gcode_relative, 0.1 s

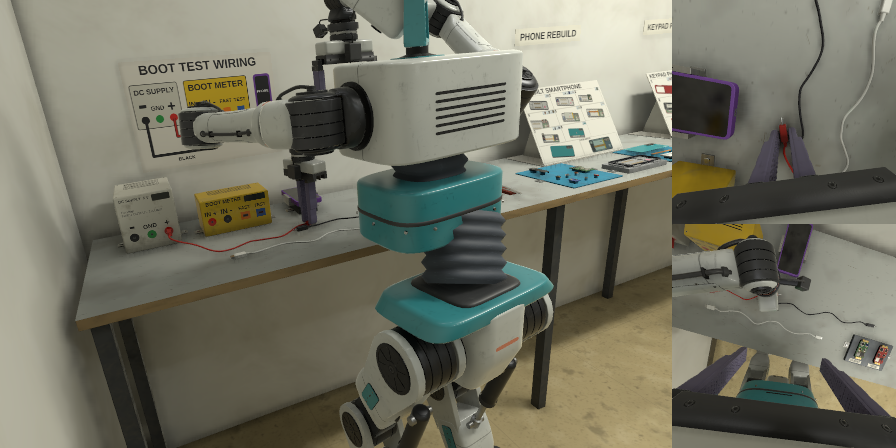R 305 9 299, 0 0 -100, 0 -100 0, 128. L 447 72 19, 1 0 -100, -98 -19 -1, 18. Base. Camera -615 603 424, 81 -47 -34, -52 -85 -8

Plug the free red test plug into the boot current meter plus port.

G4 P0
